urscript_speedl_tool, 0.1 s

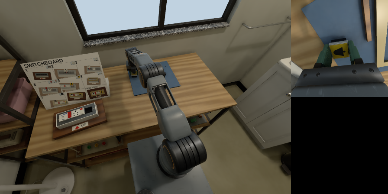R -89 668 699, 0 99 13, 100 -1 6, 44. Base. Camera 713, 0 82 57, 100 0 0

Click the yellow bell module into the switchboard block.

speedl(in_tool([-0.012, 0.008, -0.069, 0.00, 0.00, 0.00]), a=5)
rq_move(158)
set_base([0.000, 0.000, 0.00])
